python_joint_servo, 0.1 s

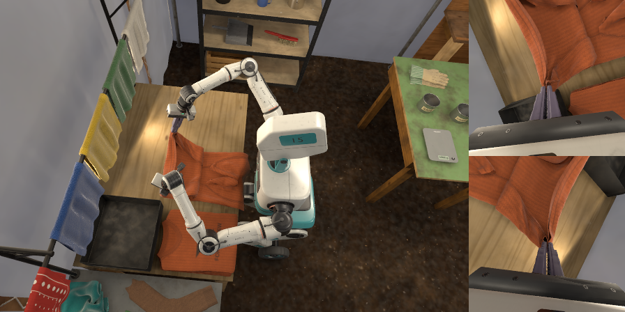R joints -42 139 47 91 -59 63 -71, 564 -233 943, 33 16 -93, 90 25 36, 4. L joints 83 19 -48 83 -113 109 -56, 572 92 941, 30 -18 -94, -90 28 -34, 4. Torso joints 205. Base. Camera 302 593 2304, -3 -46 -89, -100 -4 6
right.servo_j([-0.728, 2.433, 0.821, 1.584, -1.025, 1.091, -1.240])
right.gripper.move(0.004)
left.servo_j([1.441, 0.334, -0.841, 1.454, -1.977, 1.903, -0.972])
left.gripper.move(0.004)
torso.move(0.205)
base.move(0.000, 0.000, 0.000)

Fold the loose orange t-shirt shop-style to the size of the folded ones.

right.servo_j([-0.767, 2.439, 0.815, 1.536, -1.009, 1.080, -1.199])
right.gripper.move(0.003)
left.servo_j([1.461, 0.340, -0.900, 1.397, -1.939, 1.838, -0.886])
left.gripper.move(0.000)
